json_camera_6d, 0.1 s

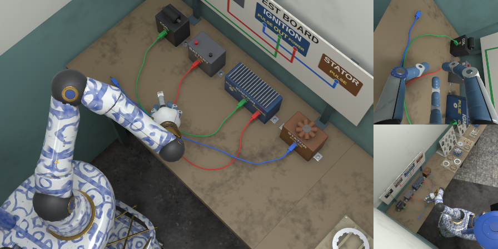R -78 -68 1593, -14 -54 83, 77 -58 -25, 31, tips 0 -24 147, 20 12 146, -20 11 146. Camera 1550, -5 -38 -92
{"arm": {"position": [-0.078, -0.068, 1.593], "rotation": [-0.618, -0.604, -0.504, 0.773, -0.584, -0.248], "gripper": 0.031, "thumb": [0.000, -0.024, 0.147], "index": [0.020, 0.012, 0.146], "middle": [-0.020, 0.011, 0.146]}}

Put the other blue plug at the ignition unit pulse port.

{"arm": {"position": [-0.124, -0.090, 1.612], "rotation": [-0.662, -0.534, -0.526, 0.707, -0.677, -0.203], "gripper": 0.031, "thumb": [0.000, -0.024, 0.147], "index": [0.020, 0.012, 0.147], "middle": [-0.020, 0.012, 0.147]}}
